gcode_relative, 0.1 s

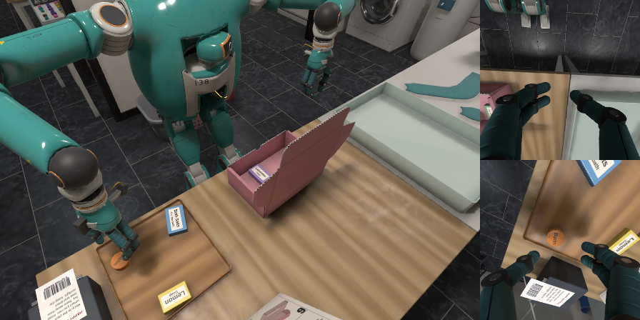R 465 -473 898, 9 -12 -99, 84 55 1, 64, tips 0 -40 146, 12 40 146, -12 40 147. L 352 277 935, 6 0 -100, 0 100 0, 29, tips 0 24 146, 12 -23 147, -12 -23 147. Base. Camera 850 -384 1480, -54 37 -75, 58 81 -2

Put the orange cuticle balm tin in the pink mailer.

T1 G91 G1 X-0.2 Y-1.0 Z-1.0 A0.0 B0.0 C0.0 S63.3
T2 G91 G1 X0.0 Y0.0 Z0.0 A0.0 B0.0 C0.0 S29.3
